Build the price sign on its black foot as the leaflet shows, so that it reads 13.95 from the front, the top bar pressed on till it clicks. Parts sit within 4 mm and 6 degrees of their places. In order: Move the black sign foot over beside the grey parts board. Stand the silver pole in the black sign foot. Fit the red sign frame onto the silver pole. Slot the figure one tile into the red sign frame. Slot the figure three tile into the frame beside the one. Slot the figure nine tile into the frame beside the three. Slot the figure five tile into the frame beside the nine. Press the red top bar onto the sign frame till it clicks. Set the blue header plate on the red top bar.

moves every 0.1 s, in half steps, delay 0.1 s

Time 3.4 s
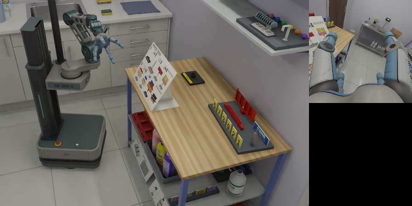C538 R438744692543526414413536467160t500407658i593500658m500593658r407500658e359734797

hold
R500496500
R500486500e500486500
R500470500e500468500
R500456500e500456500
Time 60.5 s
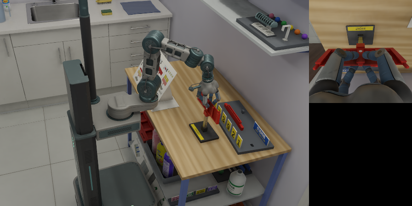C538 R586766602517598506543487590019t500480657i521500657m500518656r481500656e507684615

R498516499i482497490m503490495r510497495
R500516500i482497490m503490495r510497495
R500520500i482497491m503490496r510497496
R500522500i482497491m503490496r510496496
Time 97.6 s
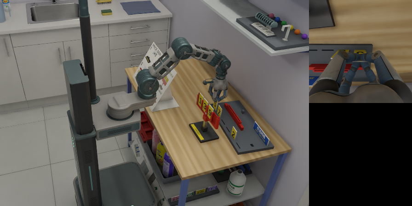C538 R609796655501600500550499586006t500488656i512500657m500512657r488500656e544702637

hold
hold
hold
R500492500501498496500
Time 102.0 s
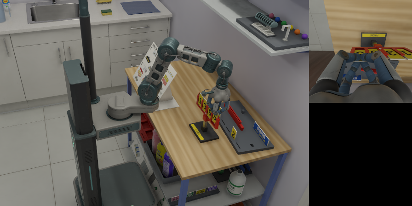C538 R593766583500600500541500591006t500488656i512500657m500512657r488500656e525688604

R500506500i479502487m501479487r520502488
Ri479502487m501479488r520502488
Ri479502487m501479488r520502488
Rt500509495i483501490m501483490r516501490
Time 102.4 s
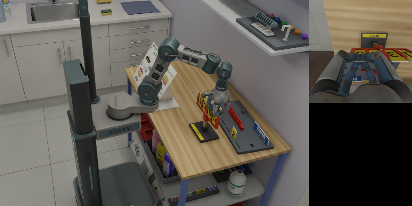C538 R593768583500600500541500591006t500488656i512500657m500512657r488500656e526688604

Rt500503499i493501497m500493497r506501497
Rt500499500i501500500m500501500r499500500
Rt500497500i503500500m500503500r497500500
Rt500496500i504500500m500504500r496500500
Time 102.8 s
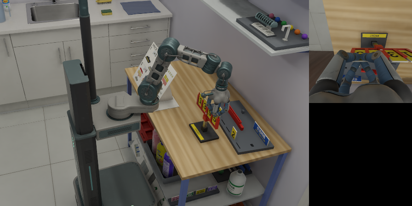C538 R593768583500600500541500591009t500486657i513500657m500514657r486500657e526688604

hold
Rt500498500m500503500
Rt500500499i502500500m500502500
R500498500t500497500i504500500m500504500r497500500
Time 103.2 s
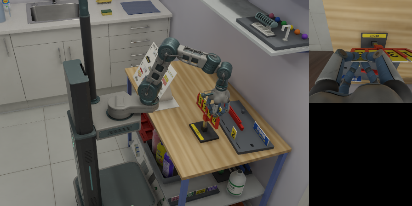C538 R593768583500600500541500591016t500483656i517500657m500517657r483500656e526688604

R500484500t500497501i504500500r497500501
R500466500t500497501r497500501
R503454503497500490500t500498501i502500500r498500501
R509454510496500481500t500494500i505500500m500505500r494500500
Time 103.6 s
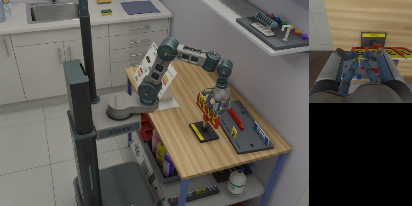C538 R593763583501600500541500591022t500480657i520500657m500521657r480500657e525688604

R522458521494502472500t500490500i510500500m500510500r490500500
R539468534493504467500
R560484550496504466500
R575502561499504468500
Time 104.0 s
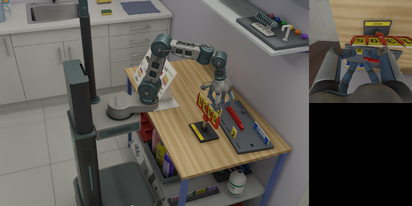C538 R600755589521598495542496591040t500470657i529500657m500529657r471500657e517685609

R580522566504504472500
R579538568507502477500
R572550570506502483500
R567558570507502488500
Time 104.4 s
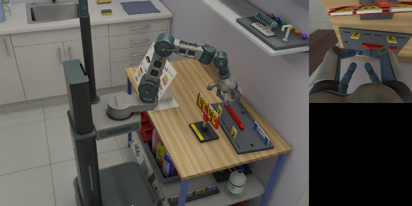C538 R617760603539592497542485589042t500470657i531500657m500530657r470500657e520686613

R560566572507502492500
R554570572508502497500
R547574573508502501500
R541576573509502505500
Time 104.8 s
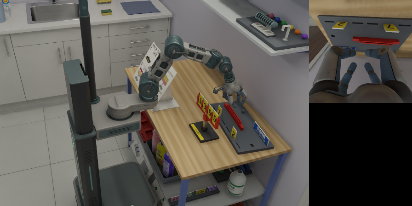C538 R629774618542591501544479588042t500470657i531500657m500531657r470500657e532691617

R532578568508500514500
R525576563507500522500
R516564542505500521500
R507546522504500517500
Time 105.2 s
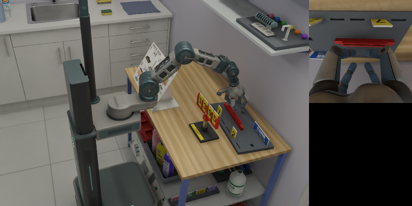C538 R636790632530595505547480586042t500470657i531500657m500531657r470500657e547701622

R501524509
R499508502501500503500
hold
hold
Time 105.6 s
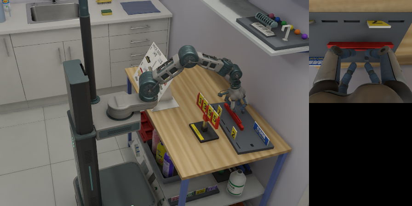C538 R636795634525597506548482586042t500470657i531500657m500531657r470500657e552707622

hold
hold
R500504500499500504500
R500508500498500510500
R500514500496500518500
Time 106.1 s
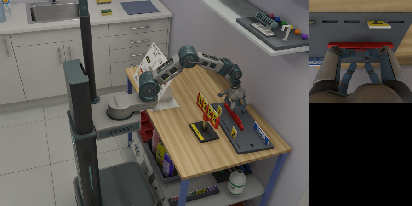C538 R636795633524597506548482586042t500470657i531500657m500531657r470500657e553707622

R498518499494500521500
R497522501493500523500
R498522499494500521500
R498528499496500518500
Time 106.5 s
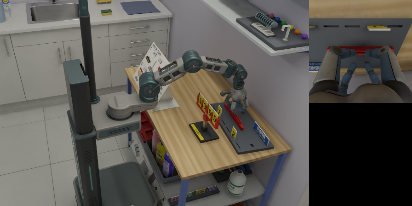C538 R635798633510599503550493586042t500470657i531500657m500531657r470500657e559716623

R498534499498500512500
R499534502498500506500
R500530500499500502500
R500518500
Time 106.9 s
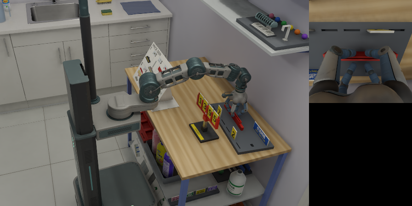C538 R635805633500600500550500586042t500470657i531500657m500531657r470500657e564726624

hold
hold
Rt500504500i495500500m500496500r505500500
hold
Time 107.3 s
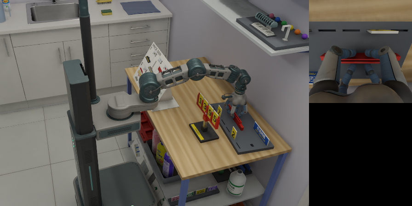C538 R635807633500600500550500586042t500470657i530500657m500530657r470500657e564727624

Rt500504500i495500500m500496500r505500500
R500500500t500504500i495500500m500496500r505500500
Rt500504500i495500500m500496500r505500500
Rt500504500i495500500m500496500r505500500
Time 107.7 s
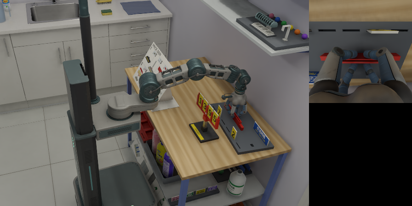C538 R635807633500600500550500586031t500475657i524500658m500525657r476500657e564727624

Rt500504500i495500500m500496500r505500500
Rt500499500i500500499m500496500r500500499
Rt500501500i497500499m500499500r503500499
Rt500511495i481500491m500484492r518500491
Rt500522488i466500480m500470481r533500480
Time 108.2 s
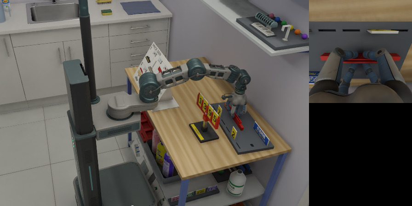C538 R635807633500600500550500586027t500477657i523500658m500522658r478500658e564727624

Rt500527483i458500470m500461472r541500470
R500498500i460500470
R500486500
R500474500t500524485
